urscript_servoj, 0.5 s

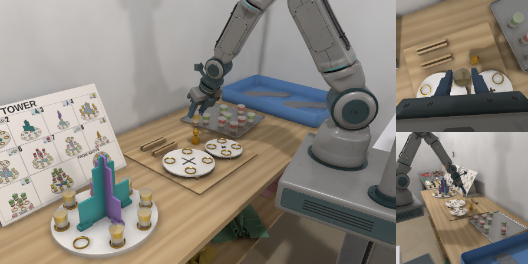R joints -17 29 -23 125 -1 3 24, 556 -56 162, 42 -19 -89, -41 -91 0, 37. Torso joints 579. Camera 30 962 630, 41 -81 -43, -88 -47 6
servoj([-0.3040, 0.4995, -0.3976, 2.1840, -0.0146, 0.0491, 0.4253])
rq_move(169)
set_torso([0.579])

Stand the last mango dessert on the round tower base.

servoj([-0.8714, 0.5027, -0.6753, 2.2410, 0.0772, 0.1127, 0.6077])
rq_move(182)
